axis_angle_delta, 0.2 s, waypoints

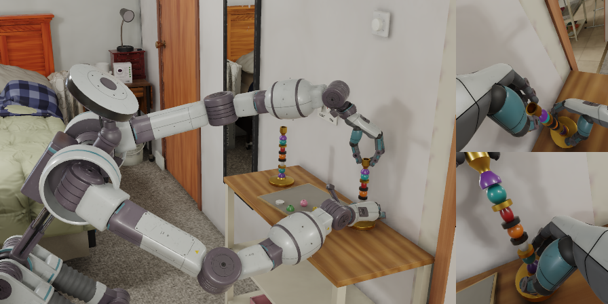R 1049 3 859, 20 80 -56, 98 -15 13, 59, tips 22 18 153, 30 97 155, 6 99 154. L 1045 9 1070, 1 1 -100, -94 33 -1, 21, tips 20 -38 153, 34 -83 155, 8 -76 154. Base. Camera 370 -1829 1787, 10 93 -34, 99 -10 0

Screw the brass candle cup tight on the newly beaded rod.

right position: -0.1 0.3 -1.0; rotation: -0.08 0.93 0.37 1.1; gripper: 5.8; thumb: -0.4 0.0 0.0; index: 0.0 -0.1 0.0; middle: -0.1 -0.3 0.0
left position: 0.2 0.0 -0.2; rotation: 0.09 0.57 -0.81 0.2; gripper: 2.6; thumb: 0.0 0.3 0.0; index: 0.0 -0.3 0.0; middle: 0.0 -0.4 0.0
base: 0.0 0.0 0.0
